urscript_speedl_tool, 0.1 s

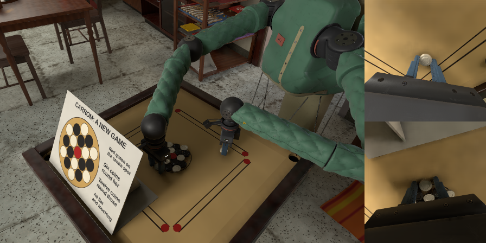R -82 807 653, 0 100 0, -71 0 70, 42. L 189 802 745, 0 100 0, 25 0 97, 30. Base. Camera 819, 1 66 75, 100 -2 0

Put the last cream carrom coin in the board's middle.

speedl(in_tool([0.057, 0.037, 0.003, 0.00, 0.00, 0.00]), a=5) # right
rq_move(158) # right
speedl(in_tool([0.021, -0.021, -0.061, 0.00, 0.00, 0.00]), a=5) # left
rq_move(203) # left
set_base([0.000, 0.000, 0.00])
